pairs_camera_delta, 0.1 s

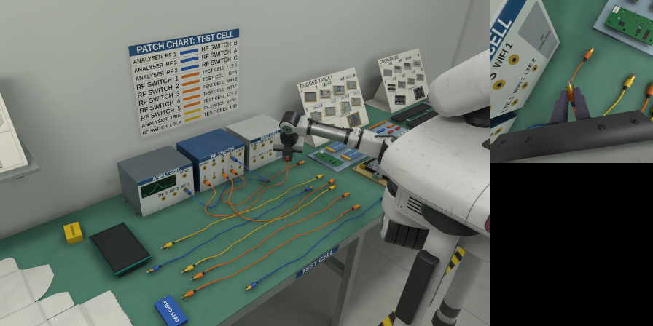R 170 -21 1538, 4 55 83, 99 10 -12, 13. Base. Camera 1666, 2 -85 -52

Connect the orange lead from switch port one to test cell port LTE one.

position x=-19 y=+2 z=-6 rotation rx=+0.2 ry=-8.5 rz=-5.2 grip=-13 | base forward=+0 left=+0 turn_left=+0.0
